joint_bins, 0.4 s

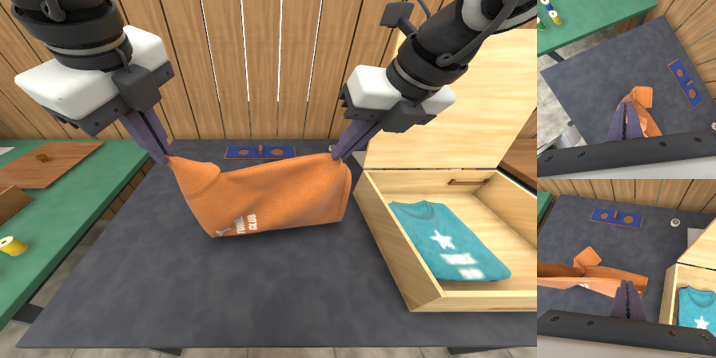R joints 139 45 -113 115 -72 70 -119, 464 -148 1078, 40 16 -90, 11 -99 -12, 3. L joints 134 42 -100 113 -72 96 -44, 421 189 1104, 32 13 -94, 88 -40 25, 4. Torso joints 310. Base. Head 0 42. Camera 154 0 1286, 74 0 -67, 0 -100 0

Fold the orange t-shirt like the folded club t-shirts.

126 119 137 99 135 119 103 0 135 122 124 112 122 142 132 13 128 128 128 128 128 128
